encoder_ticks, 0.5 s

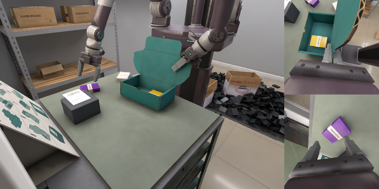R joints 11 43 34 74 -17 11 -23, 554 -293 95, 30 -11 -95, -45 86 -25, 80. L joints 10 19 41 127 103 42 -28, 310 86 167, 19 -63 -75, -98 -5 -21, 7. Torso joints 846. Base. Camera 966 422 449, -66 -55 -51, -64 77 1
2168,2538,2430,2895,1851,2170,1786,80,2167,2261,2517,3488,3223,2531,1730,7,846,0,0,2048

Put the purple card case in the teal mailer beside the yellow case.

2172,2693,2314,2716,1989,2457,2084,80,2167,2260,2518,3488,3225,2531,1728,0,846,0,0,2048
